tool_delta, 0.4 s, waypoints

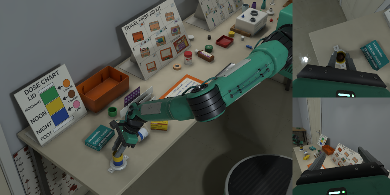R 454 837 1806, -100 7 -6, -8 -33 94, 110. L -139 1238 1106, -47 86 -17, -34 0 94, 29. Base. Camera 1319, -1 65 76, 100 1 0

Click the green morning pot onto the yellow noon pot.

R500500500500500500500 L501504494500499501500 B500500500
